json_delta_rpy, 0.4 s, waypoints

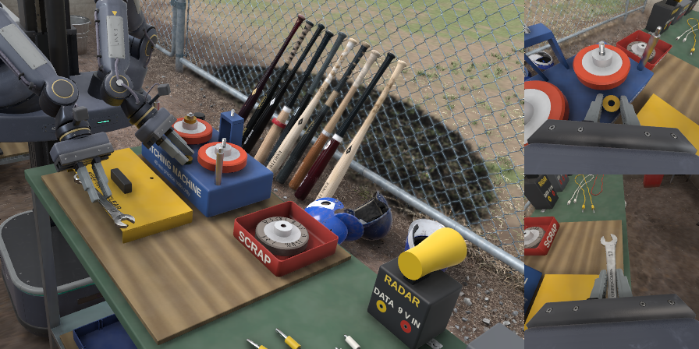R 675 -120 128, 74 11 -66, 14 -99 0, 17. L 569 125 113, 57 54 -61, 68 -73 0, 31. Base. Camera 1578 -410 736, -69 53 -50, 55 83 11

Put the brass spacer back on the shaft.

{"right": {"position": {"x": 0.0, "y": 0.2, "z": 0.4}, "grip": 0.00}, "left": {"position": {"x": 1.8, "y": 2.9, "z": 34.4}, "rotation": {"roll": -0.1, "pitch": -0.1, "yaw": -0.3}, "grip": 0.00}}
